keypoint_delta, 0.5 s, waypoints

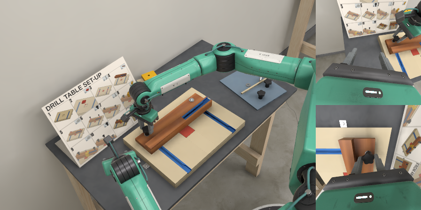R -125 1102 927, 2 100 1, -81 1 59, 37. L -219 994 706, -30 67 68, 92 2 38, 70. Base. Camera 2013, -5 72 69, 100 7 0

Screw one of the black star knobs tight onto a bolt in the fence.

R499500498487501502513500498 L499501499 B500500500
